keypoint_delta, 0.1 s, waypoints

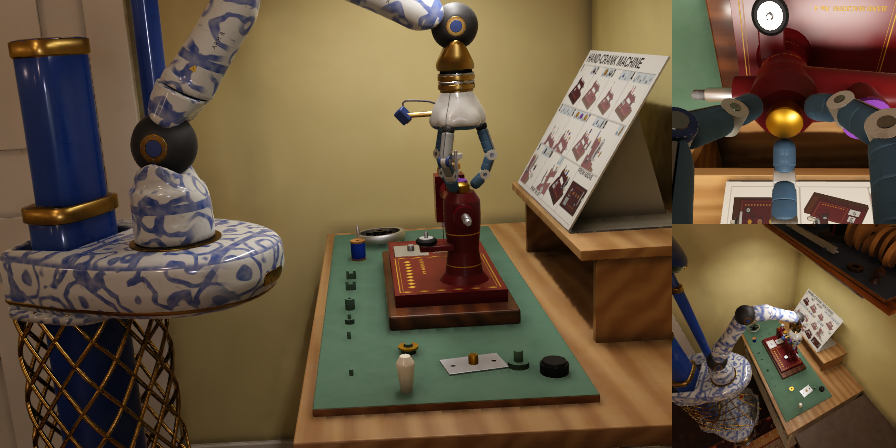R 189 252 1319, 0 100 0, 52 0 85, 35, tips 0 -25 146, 22 13 146, -22 13 147. Base. Camera 482, -2 23 97, 100 7 0

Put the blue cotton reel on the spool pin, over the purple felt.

R490451510496501493505501507t500496500i504502500m497502500 B500499500
